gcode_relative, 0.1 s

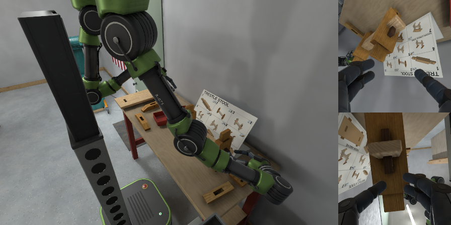R 437 -407 203, -5 96 -28, -100 -4 2, 27, tips 0 -22 145, 12 22 147, -12 22 147. L 420 82 349, 36 -63 -69, 73 65 -21, 68, tips 0 43 145, 12 -42 146, -12 -42 147. Base. Camera -103 -712 833, 43 70 -57, 84 -54 -2

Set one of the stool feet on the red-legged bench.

T1 G91 G1 X0.0 Y0.0 Z0.0 A0.0 B0.0 C0.0 S27.1
T2 G91 G1 X0.7 Y24.9 Z-9.9 A0.5 B1.7 C3.5 S68.2
